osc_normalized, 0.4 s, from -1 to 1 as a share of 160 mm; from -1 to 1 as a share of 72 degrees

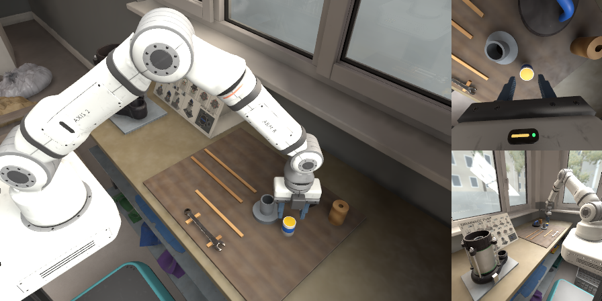R 515 -381 98, 1 0 -100, 70 -71 0, 47. Base. Camera 45 -650 809, 49 55 -68, 74 -67 -1

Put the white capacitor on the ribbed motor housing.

[-0.004, -0.002, -0.080, 0.000, 0.000, 0.000, 0.14, 0.000, 0.000, 0.000]
